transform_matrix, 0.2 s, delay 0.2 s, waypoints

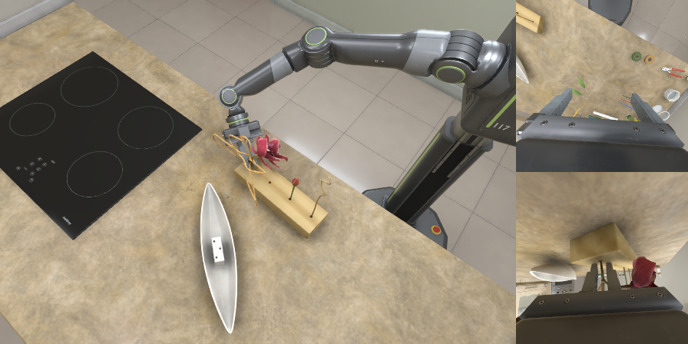R 330 -662 63, 59 55 -59, -65 76 5, 15. L 622 -47 481, 0 0 -100, 0 100 0, 110. Camera 895 -477 979, -50 -14 -85, -34 94 4
right matrix: -0.469 -0.654 0.594 0.330 -0.358 0.755 0.549 -0.662 -0.807 0.045 -0.589 0.063; gripper: 0.015
left matrix: -1.000 0.000 -0.004 0.622 0.000 1.000 0.004 -0.047 0.004 0.004 -1.000 0.481; gripper: 0.110

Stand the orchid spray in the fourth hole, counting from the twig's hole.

right matrix: -0.469 -0.654 0.594 0.315 -0.358 0.756 0.548 -0.679 -0.807 0.044 -0.589 0.073
left matrix: -1.000 0.000 -0.003 0.622 0.000 1.000 0.002 -0.048 0.003 0.002 -1.000 0.481
